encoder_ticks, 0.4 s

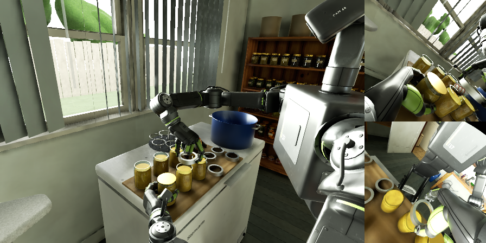R joints 83 23 -82 81 119 -105 -103, 405 -78 156, -1 0 -100, -98 22 1, 65, tips 15 7 125, 24 87 125, 6 87 125, -10 43 56, -22 42 51. L joints 29 37 -53 90 130 -27 -7, 463 10 65, -25 -95 -20, -97 25 0, 60, tips 16 -7 125, 20 -82 125, 4 -83 125, -13 -82 121, -28 -80 110. Torso joints 460. Base. Camera 309 562 527, 18 -92 -34, -98 -20 4
2990,2307,1113,2975,3405,853,873,65,15,7,125,24,87,125,6,87,125,-10,43,56,-22,42,51,2378,2469,1445,3067,3529,1740,1974,60,16,-7,125,20,-82,125,4,-83,125,-13,-82,121,-28,-80,110,460,0,0,2048

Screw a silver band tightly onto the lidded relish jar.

3066,2030,986,2595,3416,781,596,50,17,37,121,22,70,124,6,72,123,-10,43,56,-21,41,51,2381,2472,1442,3070,3528,1743,1980,46,16,-45,117,20,-63,122,4,-71,123,-12,-76,121,-28,-80,110,459,0,0,2048
